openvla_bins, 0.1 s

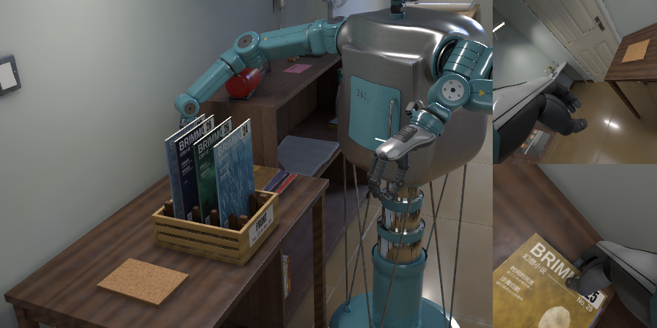R -159 18 1932, 60 80 10, -69 45 56, 9, tips 15 38 123, 21 64 125, 4 60 125. L 276 54 1125, -8 94 33, 86 -10 50, 25, tips 15 -27 124, 22 -67 125, 4 -67 125. Base. Camera 842, -6 -91 -41

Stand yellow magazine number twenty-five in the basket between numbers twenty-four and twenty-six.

128 121 125 128 128 128 0 128 128 128 128 128 128 128 128 128 128 128 128 128 128 128 65 128 128 128 128 128 128 128 128 128 128 128 128
